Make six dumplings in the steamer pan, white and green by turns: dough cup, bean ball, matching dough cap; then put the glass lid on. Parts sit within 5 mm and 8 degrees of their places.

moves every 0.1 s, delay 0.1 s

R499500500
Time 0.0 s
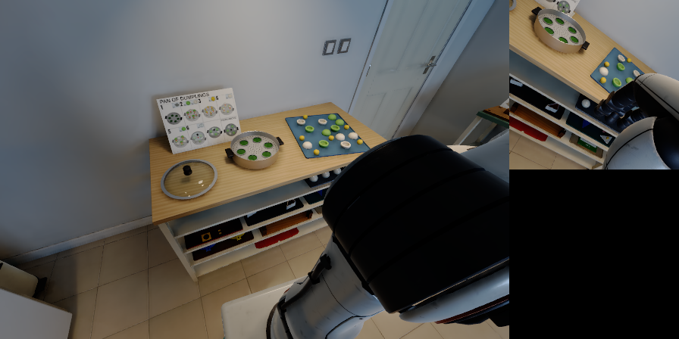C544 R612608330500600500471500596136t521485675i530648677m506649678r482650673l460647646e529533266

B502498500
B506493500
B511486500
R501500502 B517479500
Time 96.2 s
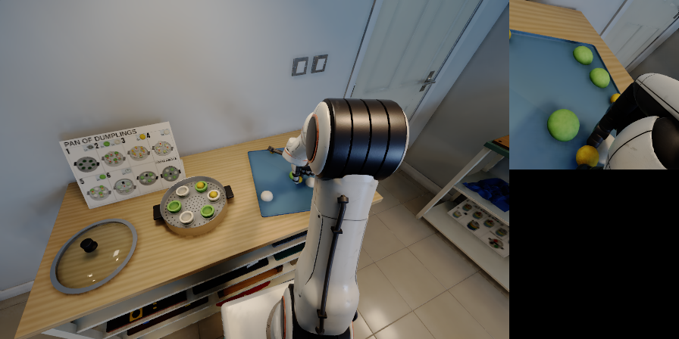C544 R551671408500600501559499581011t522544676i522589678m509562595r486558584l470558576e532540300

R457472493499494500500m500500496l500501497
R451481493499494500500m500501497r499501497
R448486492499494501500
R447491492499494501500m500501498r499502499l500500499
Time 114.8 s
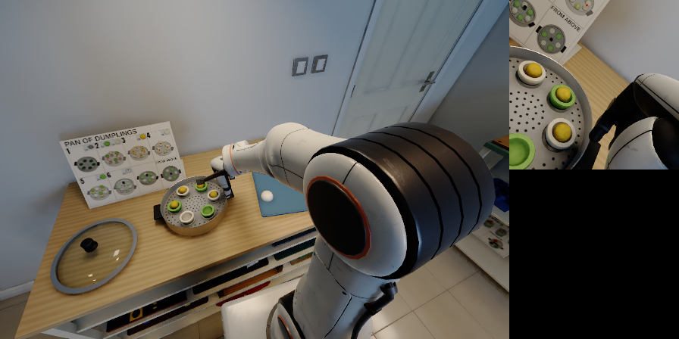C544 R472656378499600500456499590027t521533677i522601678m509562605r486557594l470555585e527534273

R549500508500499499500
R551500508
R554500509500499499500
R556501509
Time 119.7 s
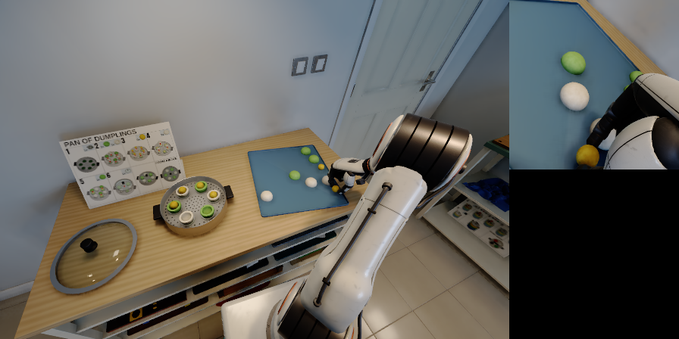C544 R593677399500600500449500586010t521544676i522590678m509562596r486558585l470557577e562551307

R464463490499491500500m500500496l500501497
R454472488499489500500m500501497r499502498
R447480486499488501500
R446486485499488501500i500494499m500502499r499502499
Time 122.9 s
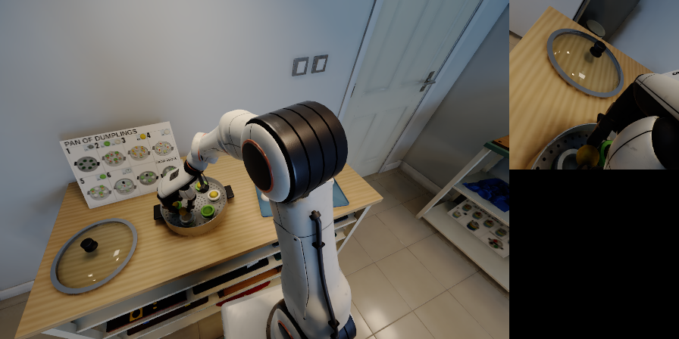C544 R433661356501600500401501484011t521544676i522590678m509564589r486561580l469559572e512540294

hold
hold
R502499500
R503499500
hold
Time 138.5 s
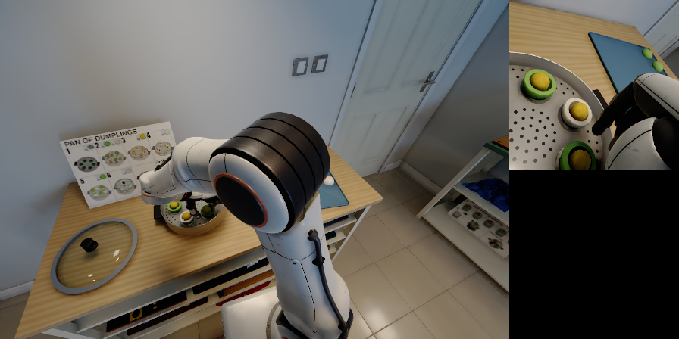C544 R453665364500600500556500583047t521519677i521614678m509562605r486557594l470556584e505539285

R536478515500496500500
R543485518500495500500
R546491520500494500500
R546495521501493500500
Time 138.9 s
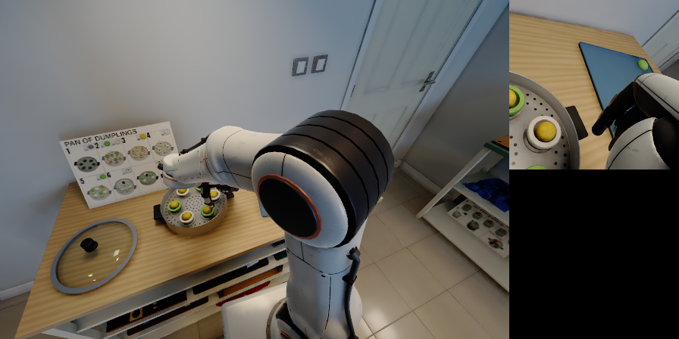C544 R468657371500600499550501587047t521519677i521614678m509562605r486557594l470556585e516536280

R547497521501494500500
R547499520501494499500
R547501520501494499500
R547504520501494499500
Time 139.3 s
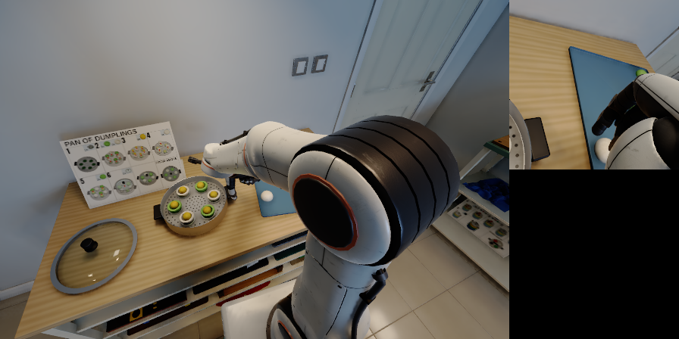C544 R488656381500600499541501591047t521519677i521614678m509562605r486557594l470556585e524534276

R546509520502495499500
R545514519502494499500
R538521517501494499500
R530527514501494499500
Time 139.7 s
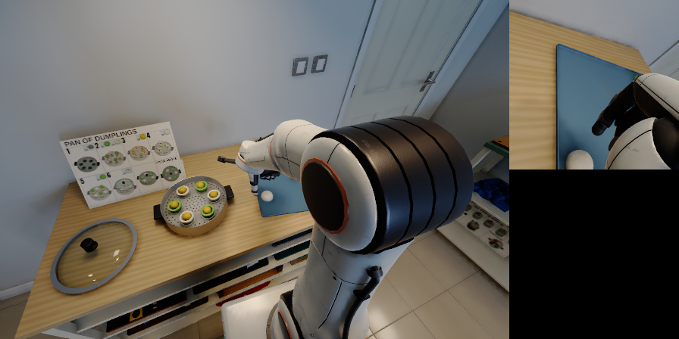C544 R507661389500600499532501595047t521519677i521614678m509562605r486557594l470556585e526534277

R519527509502495500500
R510523503502496500500
R504515500
hold
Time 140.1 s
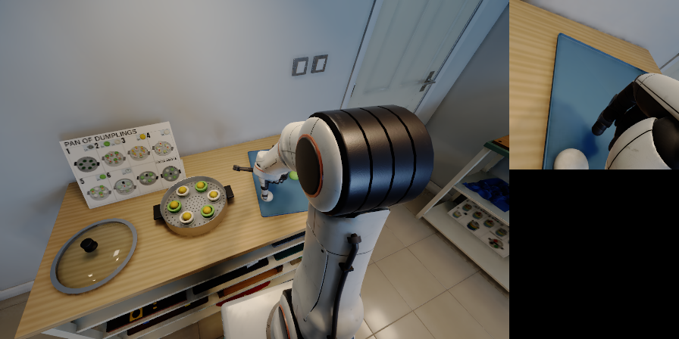C544 R514673392499600499525501597047t521519677i521614678m509562605r486557594l470556585e526536286

hold
hold
hold
R500500500
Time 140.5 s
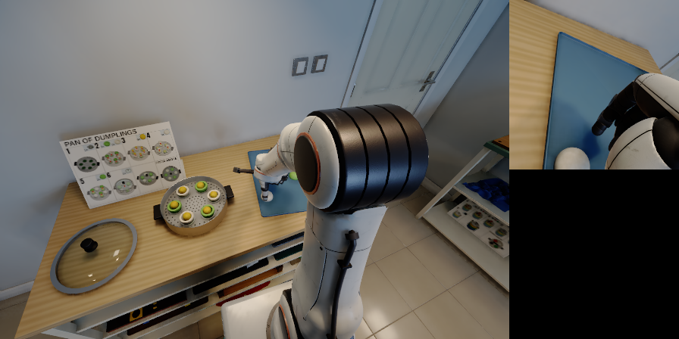C544 R514673393500600500525500597047t521519677i521614678m509562605r486557594l470556585e526536287

R500502499t500503500i500497500
R500512499t500505500i500495500
R500522499t500505500i500495500
R500522499t500505500i500495500
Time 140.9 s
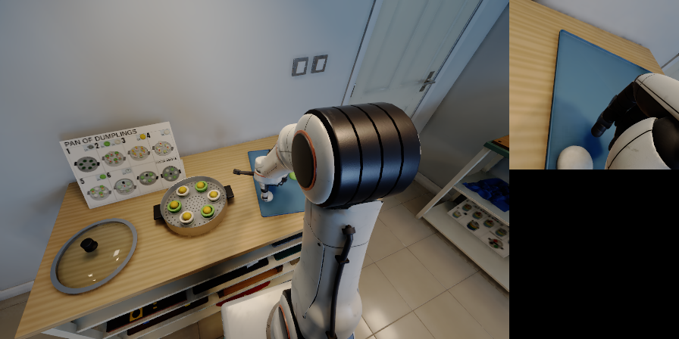C544 R514677392500600500525500597042t521523677i521610678m509562605r486557594l470556585e525536289

R500515499t500504500i500495500
R500507499t500504500i500495500
Rt500504500i500495500
Rt500505500i500495500
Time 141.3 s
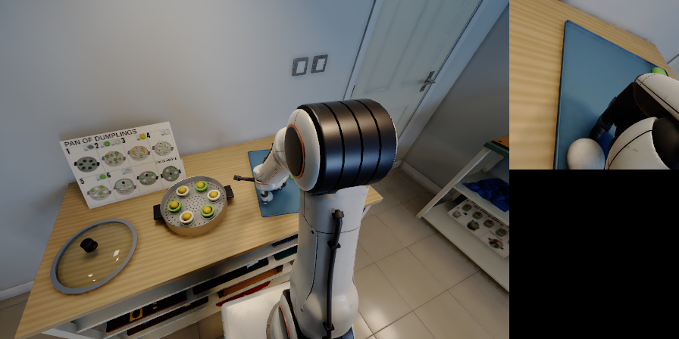C544 R514683392500600500525500597034t521527677i522604678m509562605r486557594l470556585e524538294

Rt500505500i500495500
Rt501502500i500497500
Rt501503499i500496499m500500497r500500497l500500497
Rt500505499i500494499m500500496r500500496l500500496
R501497500m500500495r500500496
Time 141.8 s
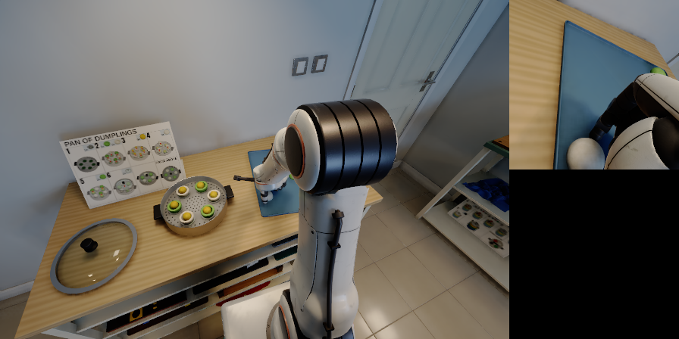C544 R514683392500600500525500597031t522529677i522602678m509561604r486557593l470556584e524538294

R500489500m500500496r500501496l500501497
R499478499500499500500
R496468498500498500500m500501498r499501498l500501498
R493462498500497500500
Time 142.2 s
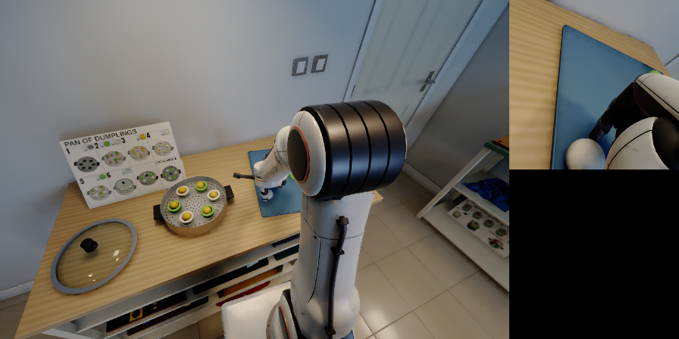C544 R514678392500600500525500597030t521530677i521601678m509562599r486558588l469557579e525537290

R483461497499496500500
R471462495499495500500
R459468494499494500500
R452477493499494500500
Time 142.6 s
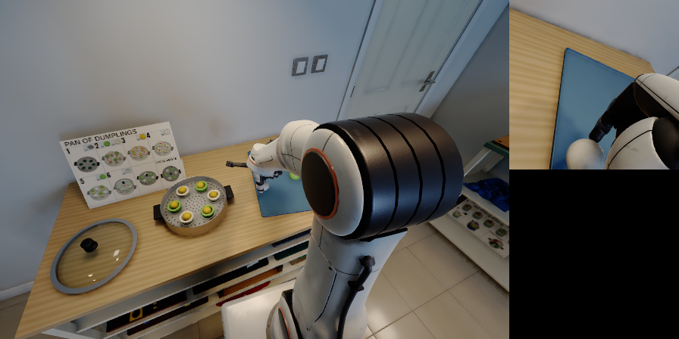C544 R507662391500600501520499598029t521531676i521601678m509563597r485558587l469557578e527534278

R448487493499494500500
R447495493499494501500
R446499494499494501500
R446501493499494501500
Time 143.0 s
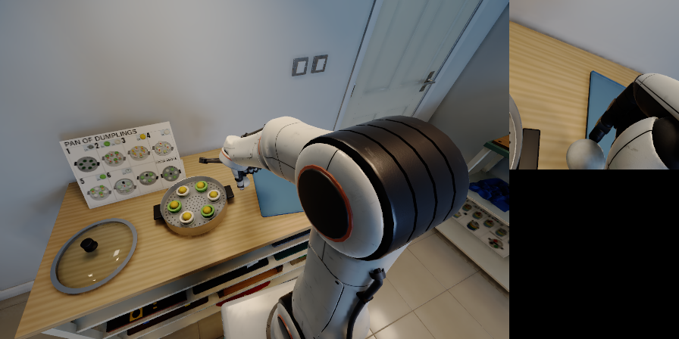C544 R485655389501600501511499599029t521531676i521600678m509563597r485558587l469557578e525534277

R448503493500494501500
R453505494500494501500
R462507495500494501500
R475509497500496501500
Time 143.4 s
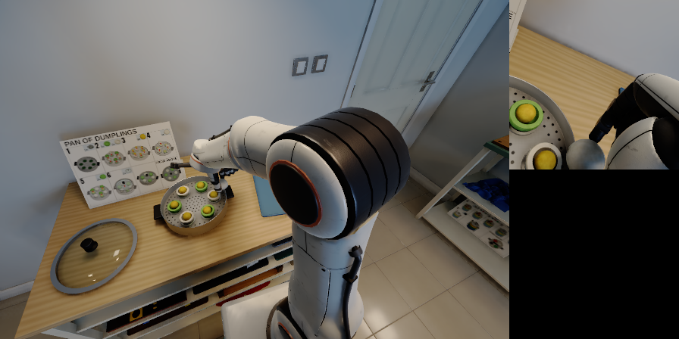C544 R463656386501600500503499600029t521531676i521600678m509562597r485558587l469557578e518536282

R488508498500498502500
R496504499
hold
hold
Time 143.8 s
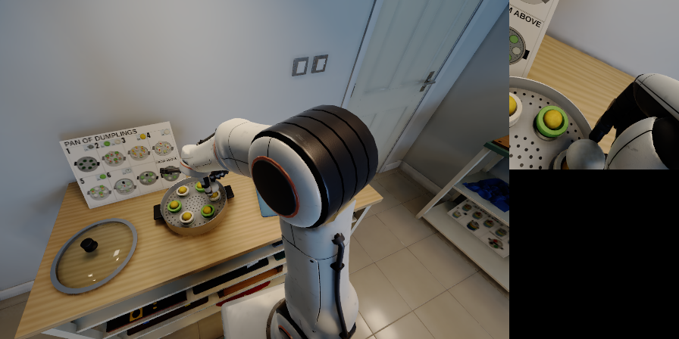C544 R455659385501600500499500600028t521531676i521600678m509562597r485558587l469557578e515537285

R502500499
R502508499
R503516499
R503518499
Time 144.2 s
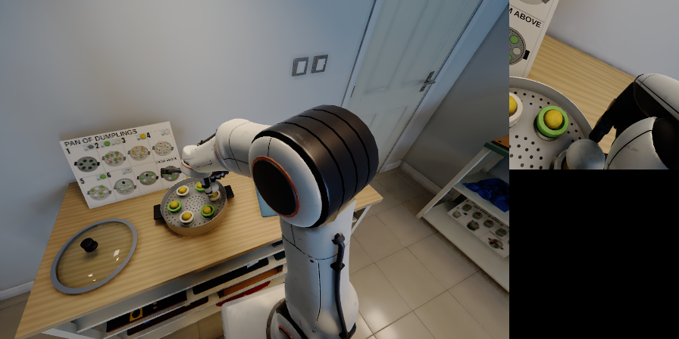C544 R456661385500600500499500600028t521531676i521600678m509562597r485558587l469557578e515537285

R502515499
R501510500
R501506500
hold
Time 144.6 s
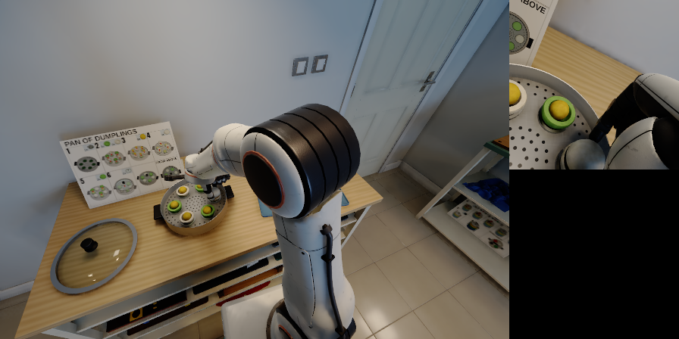C544 R456668384500600500499500600028t521531676i521600678m509562597r485558587l469557578e512538288

R501499499
hold
hold
Rt499502500i500498500
Rt500499500i500499500
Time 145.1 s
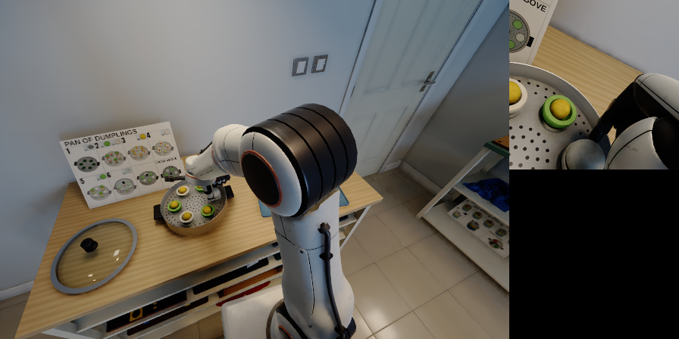C544 R456668385500600500499500600028t521531676i521600678m509562597r485558587l469557578e512538289

Ri500501500
Rt500498500i500502500
Rt500498500i500503500
Rt500497500i500503500
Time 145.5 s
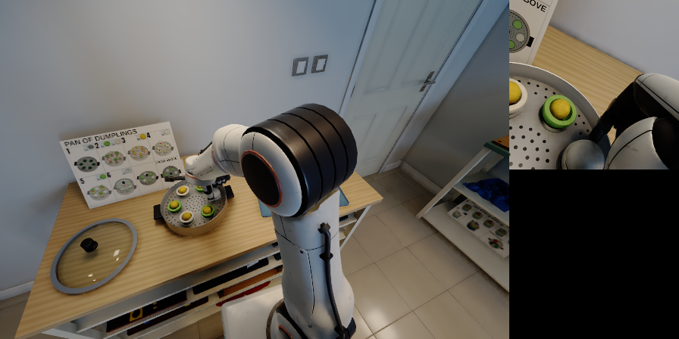C544 R456668384500600500499500600031t521530677i521601678m509562597r485558587l469557578e512538289

Rt500492500i500509500m500500503r500500503l500499502
Rt501490500i500511500m500499505l501498504
Rm500499506r500500503
Rt500497500m500500504r500500503l501500502
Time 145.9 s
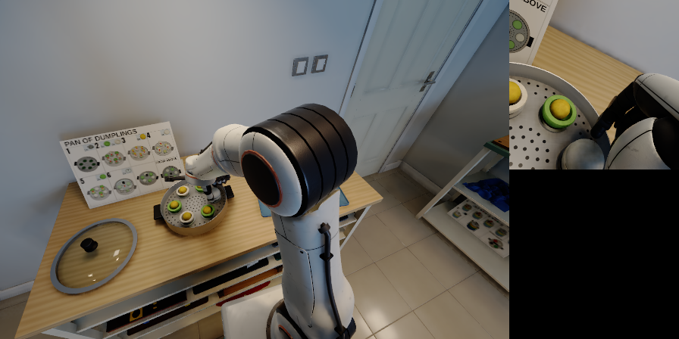C544 R456668385500600500499500600043t521522677i521611678m509562600r486558589l469556581e512538289

Rm500500503r500500503l501500502
hold
R502494500m500500501r500499502l500500502
R504484500l500500501
